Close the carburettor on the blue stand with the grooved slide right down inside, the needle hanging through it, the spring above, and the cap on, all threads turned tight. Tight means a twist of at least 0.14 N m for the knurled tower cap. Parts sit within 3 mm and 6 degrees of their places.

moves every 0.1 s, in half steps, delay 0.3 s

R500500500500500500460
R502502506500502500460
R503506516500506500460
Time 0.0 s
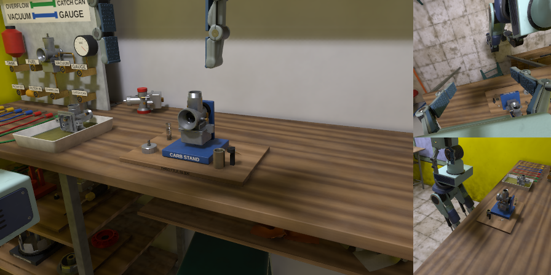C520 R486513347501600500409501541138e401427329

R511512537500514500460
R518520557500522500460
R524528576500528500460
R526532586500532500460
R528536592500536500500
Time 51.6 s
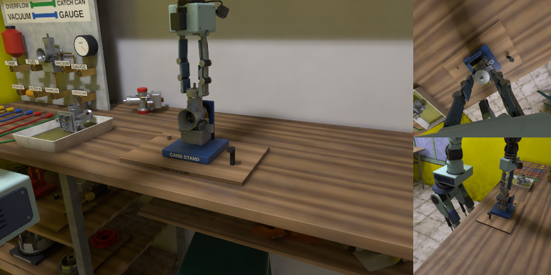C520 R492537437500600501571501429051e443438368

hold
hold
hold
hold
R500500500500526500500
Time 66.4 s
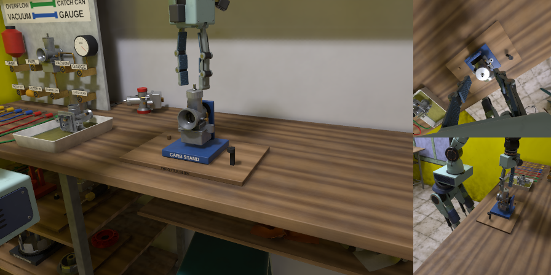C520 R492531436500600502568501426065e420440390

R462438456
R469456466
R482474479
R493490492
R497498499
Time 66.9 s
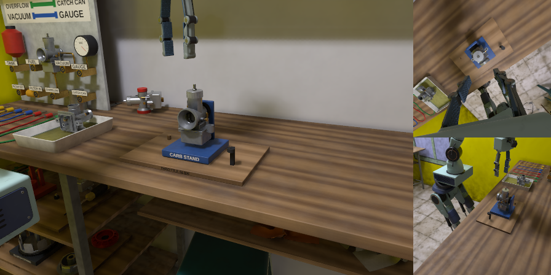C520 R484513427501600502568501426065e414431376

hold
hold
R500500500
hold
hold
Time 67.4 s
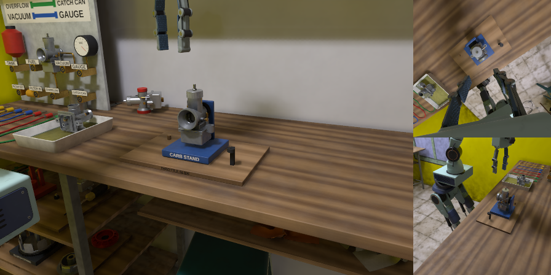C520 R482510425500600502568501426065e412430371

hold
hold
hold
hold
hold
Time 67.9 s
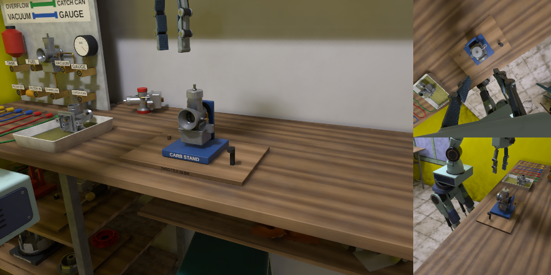C520 R482510425500600502568501426065e412430371

hold
hold
hold
hold
hold
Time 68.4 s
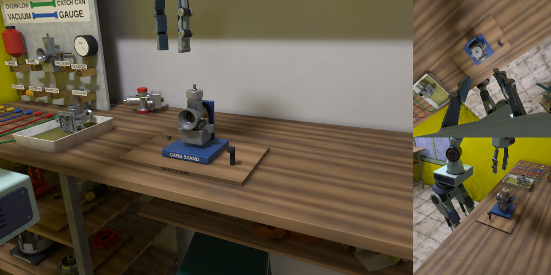C520 R482510425500600502568501426065e412430371

done
